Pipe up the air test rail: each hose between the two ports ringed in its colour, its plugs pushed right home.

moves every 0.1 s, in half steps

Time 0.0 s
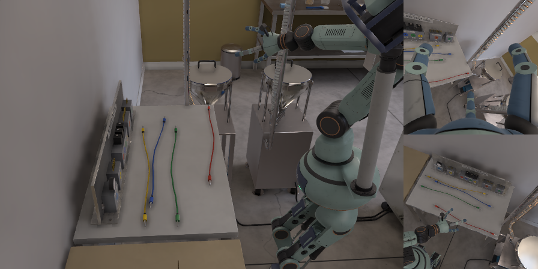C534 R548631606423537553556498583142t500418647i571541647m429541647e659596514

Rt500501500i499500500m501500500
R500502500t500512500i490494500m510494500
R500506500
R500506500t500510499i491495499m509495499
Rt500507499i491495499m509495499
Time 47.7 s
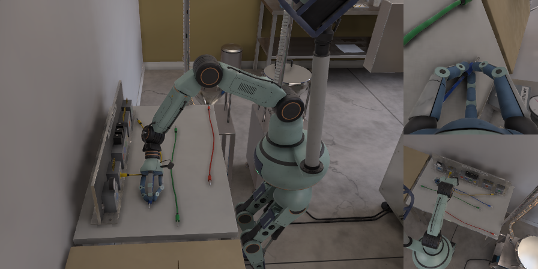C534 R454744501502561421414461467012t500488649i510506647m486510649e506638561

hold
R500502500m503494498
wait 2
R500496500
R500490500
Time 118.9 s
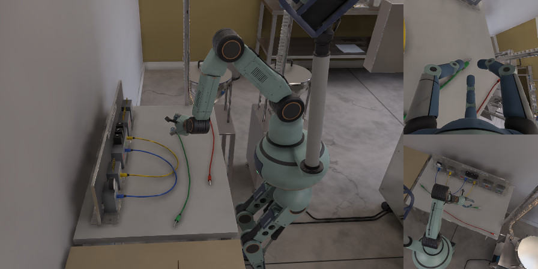C534 R472728604458551576566460563030t500477647i520511647m480512646e523615563

R502542518496528493500
R501532512497518495500
R500518508498510498500
hold
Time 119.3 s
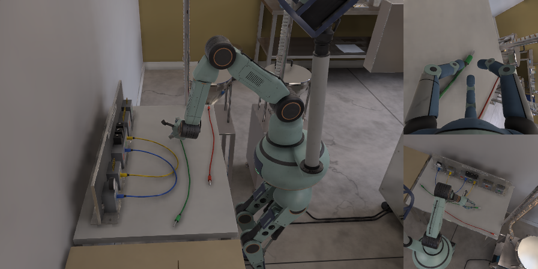C534 R474737608476554580575458551030t500477647i520511647m480512646e517621563

hold
R500500500
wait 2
R498502517500496500500
R495506534500490500500
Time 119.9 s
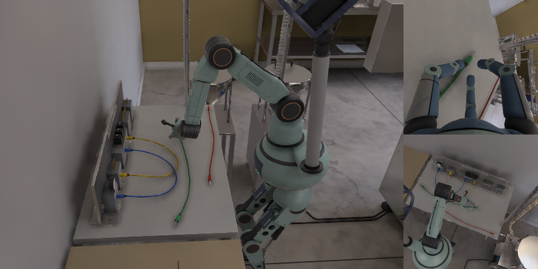C534 R473737609475554580575458552030t500477647i520511647m480512646e517621564

R492510541500486500500
R494516538500486498500
R495520526
R498524511500498500500
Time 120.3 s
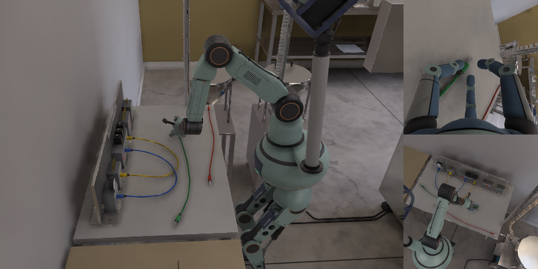C534 R472739617469555578570458558030t500477647i520511647m480512646e515622570

R500524502
R500518500
R500512500
R500506500
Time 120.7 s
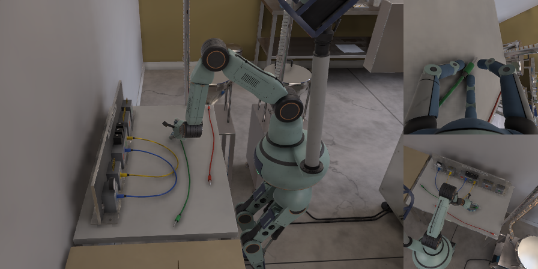C534 R472744617468554578570458558030t500478646i520511647m480512646e513626570

hold
Rt500498501
hold
Rt500497501m499499500
Rt500508501i493496500m508494500
Rt500512501m508494501
hold
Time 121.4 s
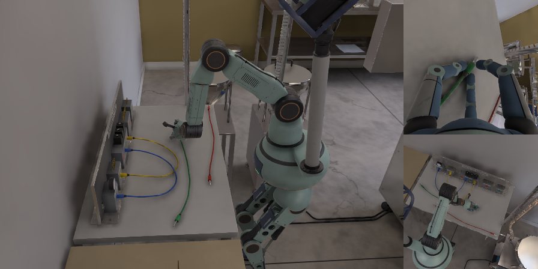C534 R472744617468554578570458558022t500482647i517510647m483510647e513626570

Rt500507500
Rt500506500m503496499
Rt500505500m503495499
Rt500504499m504494498
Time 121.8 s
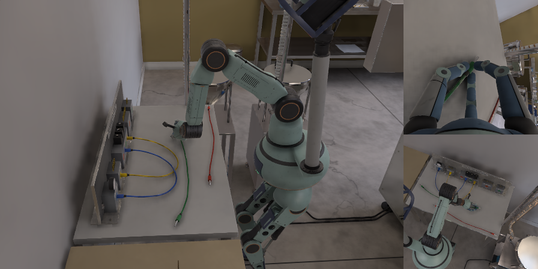C534 R472744617468554578570458558014t500488649i513508647m485510649e513626570

hold
hold
Rt500503499
hold
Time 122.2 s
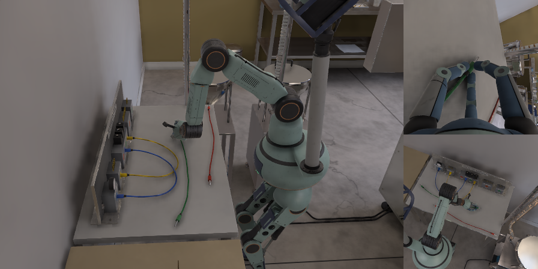C534 R472744617469554578570458558014t500488649i513508647m485510649e513626570

hold
R500494500
R500486500
R500476500
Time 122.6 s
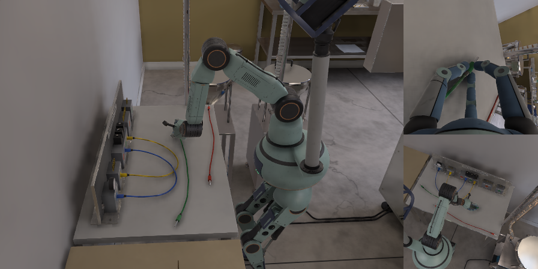C534 R472742617468555578570458558014t500488650i513508647m485510649e513625570

R500470500
R500478500
R500490500
hold
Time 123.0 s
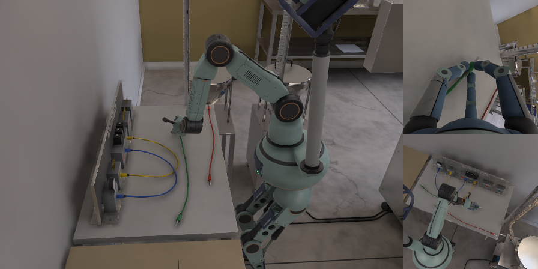C534 R472738617468555578570458558014t500488650i513508647m485510649e516621570

hold
hold
R498492511500490500500
R495482522500480498500
R491478533498472498500
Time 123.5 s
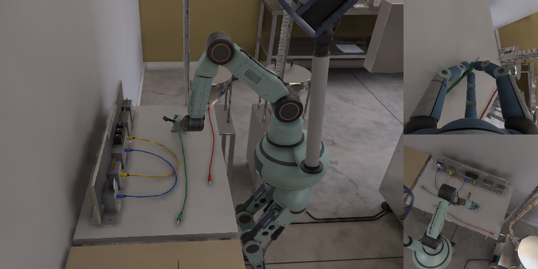C534 R471736619463555575565458563014t500488650i513508647m485510649e518619573

R483480536497466497500
R473484537497462497500
R463488535497462497500
R458494534497460497500
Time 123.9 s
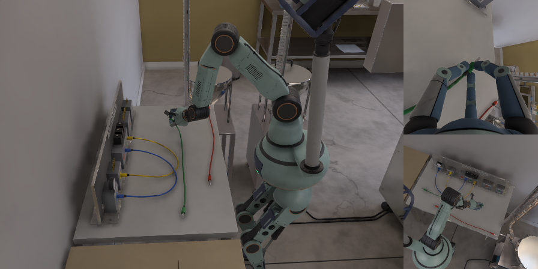C534 R465733627446557562545457578014t500488650i513508647m485510649e523614582

R454496533498460498500
R453498531498462498500
R452498531499462496500
R452496533499460496500
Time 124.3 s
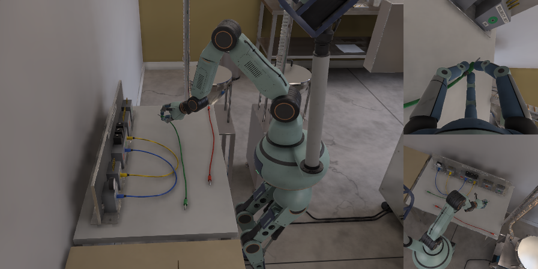C534 R454732633433559544520457588014t500488650i513508647m485509649e524614592

R452496533498460498500
R452498533497460497500
R452498533497460497500
R452496533498462498500
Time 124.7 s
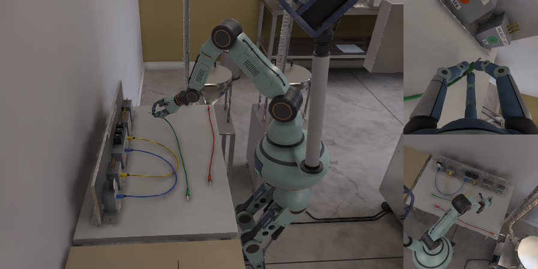C534 R444732640424562522493458591014t500488650i513508647m485509649e525617603

R452498535498462498500
R453498537497460497500
R455500537497460497500
R459502538497462497500
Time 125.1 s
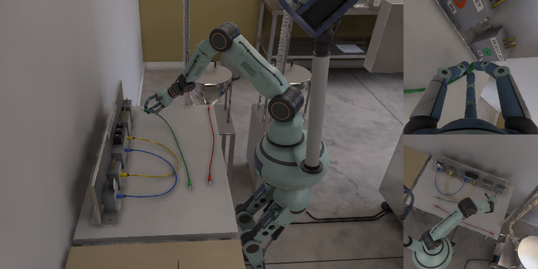C534 R433731647423563499467460586014t500488650i513508647m485509649e524624613

R465504534499464496500
R473506524500472498500
R480508511500480498500
R488506503
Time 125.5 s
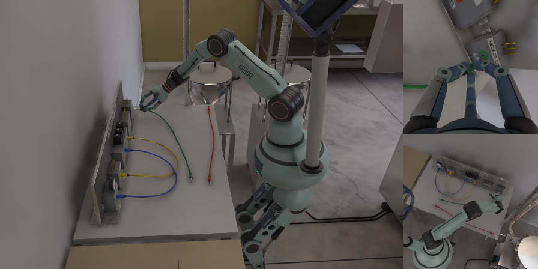C534 R427732652426565483449462577014t500488650i513508647m485509649e522633621

R494502499500496500500
hold
hold
hold
hold
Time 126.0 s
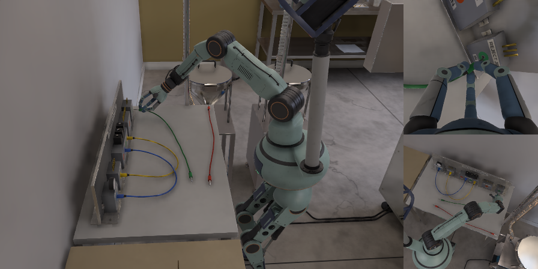C534 R426733652426565481447462576014t500488650i513508647m485509649e521634621

hold
hold
R496500499501496494500
R494500499501494485500
R492498500500496484500
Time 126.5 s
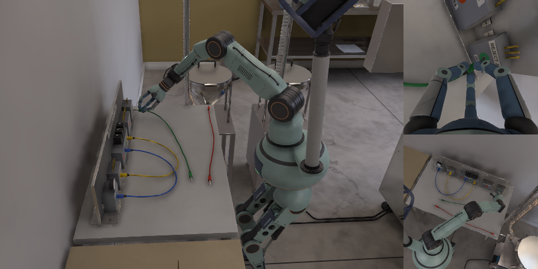C534 R426733652431570480443465574014t500488650i513508647m485509649e521635621

R492498502501498487500
R492500500501498494500
R492500500
R488498501
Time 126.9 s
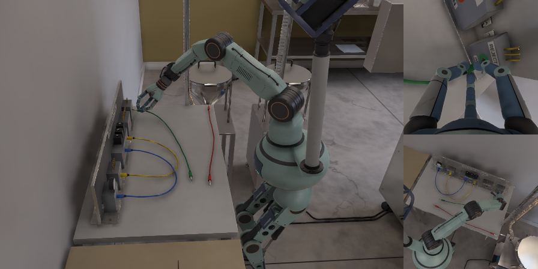C534 R424733652435573479441468574014t500488650i513508647m484508649e520636621

R485500499
R485500497
R487500499
R492500500
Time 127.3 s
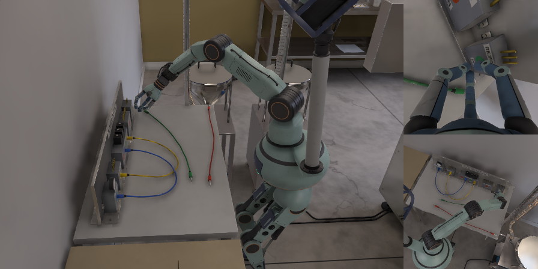C534 R421733652435573479441468574008t500491648i513508647m489505647e518638621

R496500499
hold
hold
hold
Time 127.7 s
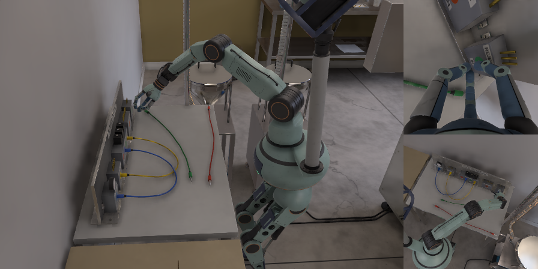C534 R420733652435573479441468574008t500491648i513508647m489505647e518639620

hold
R504500501500508502500t500490498i503502500m495505500
R509502502503518503500t500486498i507504500m491507500
R513504503503528505500
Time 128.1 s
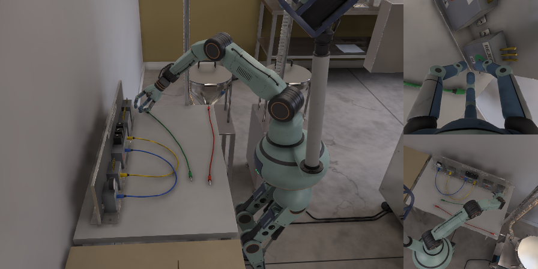C534 R422733652432572486448466578022t500481647i517510647m484509647e519636619

R517504502504534507500
R519504504504536507500
R519506504504536507500
R519506502502538508500
